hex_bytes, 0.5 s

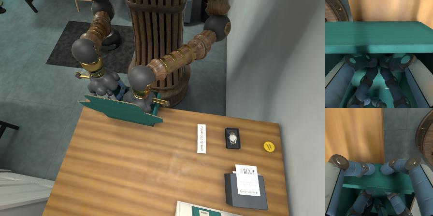R -263 693 342, 3 99 -15, 85 5 53, 28, tips 0 -24 171, 21 -3 170, -6 23 172, -22 6 172. L -138 708 292, -20 98 3, 52 13 -85, 12, tips 0 15 178, 16 -1 178, 0 -16 179, -17 0 179. Base. Camera 1531, -3 92 39, 100 4 0

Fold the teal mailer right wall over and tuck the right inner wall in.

7E380776E8188037EDF738008008008008008008047FA7F880E7FF7F4800800800800800800D9380080080080181B7F4800800800800800800800800800
